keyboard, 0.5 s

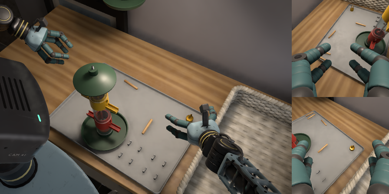R 143 752 467, -19 56 81, 97 1 22, 112, tips 19 -66 131, 19 66 131, -19 66 131, -19 -66 131. L -269 750 729, 78 62 -8, -10 0 -100, 34, tips 19 26 131, 19 -25 131, -19 -26 131, -19 26 131. Base. Camera 970, 1 81 59, 100 -1 0

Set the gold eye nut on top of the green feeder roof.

R> e1 L> x1
